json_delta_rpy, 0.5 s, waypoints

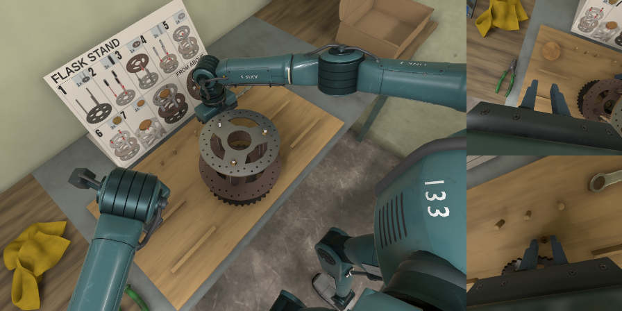R 572 -66 28, -17 2 -98, -8 -100 0, 25. L 459 269 204, 36 4 -93, 8 -100 -1, 26. Base. Camera 186 280 724, 38 -37 -85, -74 -67 -3

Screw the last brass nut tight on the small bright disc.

{"right": {"position": {"x": 0.0, "y": 0.0, "z": 0.1}, "grip": 0.00}, "left": {"position": {"x": 0.0, "y": 0.0, "z": 0.2}}, "base": {"forward": -0.1, "left": 0.2, "turn_left": 0.0}}
